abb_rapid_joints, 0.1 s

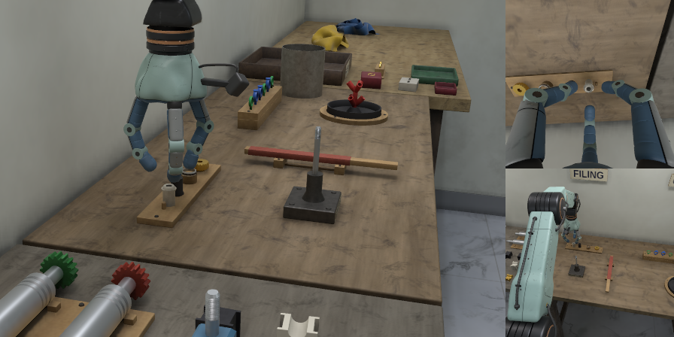R joints 19 48 63 4 61 -53, 587 -205 870, 0 1 -100, 84 54 1, 43, tips 0 -29 147, 25 15 147, -25 15 147. Torso joints 240. Camera 643 634 1168, -18 -92 -34, -98 18 4
MoveAbsJ [18.8,47.7,62.6,4.0,61.0,-53.3], vmax, fine, tool0;
g_MoveTo 42.7;
Set_thumb [0.0,-29.4,146.7];
Set_index [25.2,14.7,146.8];
Set_middle [-25.5,14.7,146.5];
Set_torso [239.6];

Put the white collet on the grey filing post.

MoveAbsJ [19.0,47.6,62.9,4.1,60.6,-53.5], vmax, fine, tool0;
g_MoveTo 40.7;
Set_thumb [0.0,-27.4,146.7];
Set_index [24.2,13.7,146.8];
Set_middle [-24.5,13.7,146.5];
